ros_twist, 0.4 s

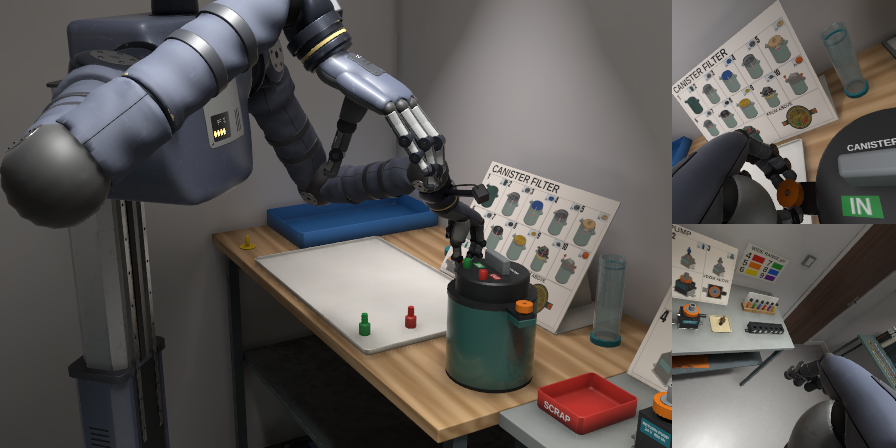R 448 -279 1361, 0 0 -100, 100 0 0, 96, tips 15 -12 123, 21 106 124, 4 106 125, -13 107 122, -28 104 102. L 457 335 1035, 0 0 -100, -44 -90 0, 23, tips 15 -27 125, 24 -65 126, 7 -65 126, -10 -40 66, -21 -39 60. Base. Camera 667 -1116 1578, -29 91 -31, 95 31 -1

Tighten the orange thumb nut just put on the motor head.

right_twist: {linear: {x: 0.000, y: 0.000, z: 0.000}, angular: {x: 0.00, y: 0.00, z: 0.00}}
right_gripper: {position: 0.096}
right_thumb: {thumb_x: 0.000, thumb_y: 0.000, thumb_z: 0.000}
right_index: {index_x: 0.000, index_y: 0.000, index_z: 0.000}
right_middle: {middle_x: 0.000, middle_y: 0.000, middle_z: 0.000}
right_ring: {ring_x: 0.000, ring_y: 0.000, ring_z: 0.000}
right_little: {little_x: 0.000, little_y: 0.000, little_z: 0.000}
left_twist: {linear: {x: 0.000, y: 0.000, z: 0.000}, angular: {x: -0.01, y: -0.01, z: 0.03}}
left_gripper: {position: 0.006}
left_thumb: {thumb_x: 0.003, thumb_y: -0.022, thumb_z: -0.009}
left_index: {index_x: -0.001, index_y: 0.003, index_z: -0.004}
left_middle: {middle_x: -0.002, middle_y: 0.008, middle_z: -0.007}
left_ring: {ring_x: 0.000, ring_y: 0.000, ring_z: -0.008}
left_little: {little_x: 0.003, little_y: -0.001, little_z: -0.007}
cmd_vel: {linear: {x: 0.000, y: 0.000}, angular: {z: 0.000}}
